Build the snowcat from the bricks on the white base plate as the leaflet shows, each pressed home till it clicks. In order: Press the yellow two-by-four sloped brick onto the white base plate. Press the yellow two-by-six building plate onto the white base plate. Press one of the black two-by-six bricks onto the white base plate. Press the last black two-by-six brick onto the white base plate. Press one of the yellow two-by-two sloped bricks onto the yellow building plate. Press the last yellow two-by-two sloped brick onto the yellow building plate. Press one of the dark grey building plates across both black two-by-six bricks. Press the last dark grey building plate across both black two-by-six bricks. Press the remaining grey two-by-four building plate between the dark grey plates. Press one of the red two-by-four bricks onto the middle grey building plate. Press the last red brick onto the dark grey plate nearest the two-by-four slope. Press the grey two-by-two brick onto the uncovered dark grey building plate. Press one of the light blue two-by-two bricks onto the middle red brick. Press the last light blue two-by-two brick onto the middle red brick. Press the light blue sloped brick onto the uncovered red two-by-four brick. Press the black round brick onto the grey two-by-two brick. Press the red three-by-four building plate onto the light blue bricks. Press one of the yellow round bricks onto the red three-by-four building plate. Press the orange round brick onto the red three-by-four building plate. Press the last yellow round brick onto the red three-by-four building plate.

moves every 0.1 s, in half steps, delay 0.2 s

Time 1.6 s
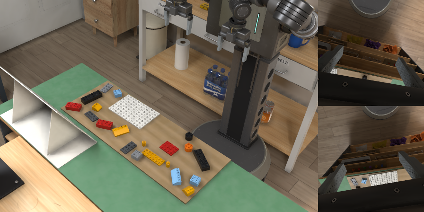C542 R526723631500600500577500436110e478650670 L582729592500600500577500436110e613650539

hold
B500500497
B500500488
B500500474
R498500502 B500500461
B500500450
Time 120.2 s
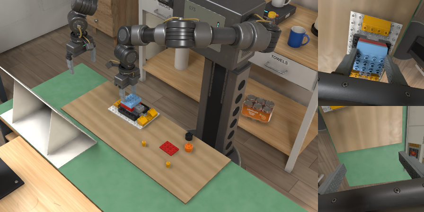C542 R425747590500600500437500422110e434657648 L475772572503600497563500578056e523679547

L500500500505500507500
L500498500
hold
hold
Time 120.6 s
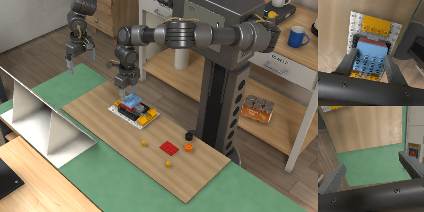C542 R425748590500600500437500422110e434657648 L475772571500600499563500578056e524678544

L500498502
hold
hold
L502498500500500500510
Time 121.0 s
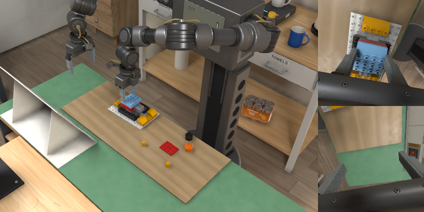C542 R425747590500600500437500422110e434657648 L474772572500600500563500578056e524678544

L502498500500500500505
hold
hold
hold
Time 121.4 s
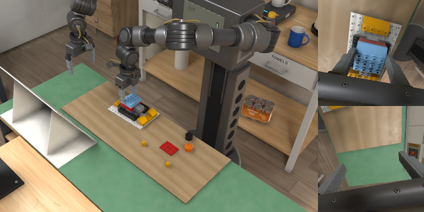C542 R425747590500600500437500422110e434657648 L475772572500600500563500578065e524678544

hold
L500496500
L500480500
L506464497
L527462483
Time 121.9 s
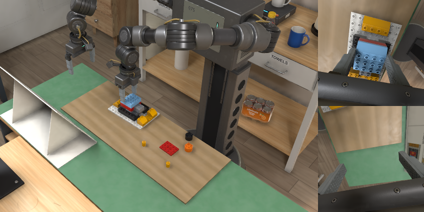C542 R425748590500600500437500422110e434657648 L475771572500600500563500578061e525677544

L553472466500502500468
L576492448500504500500
L589506440502504500500e558486417
L594516435502504500500
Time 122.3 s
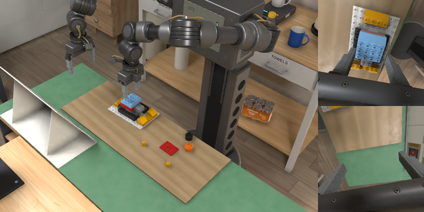C542 R424748590500600500437500422110e434657648 L481765567500600499564501577059e531672534

L594516437500504498500
L595518439500504498500
L594518437500504498500
L594520437500504500500
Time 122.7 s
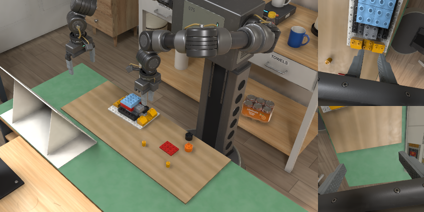C542 R425748590500600500437500422110e434657648 L500768555500600500566500575029e545671518

L594520437500504500500
L595520439500504498500e581506441
L591520439500504498500e582506447
L578520448500504498500e575510454
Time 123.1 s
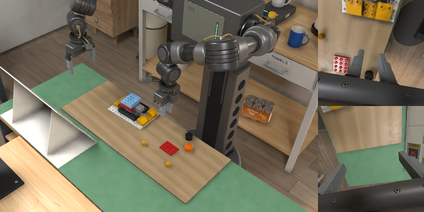C542 R425748590500600500437500422110e434657648 L519772542499600500568501573029e561673504

L564522458500504500500e561514467
L547522469500504500500e546516476
L533520478
L520516486500502498500
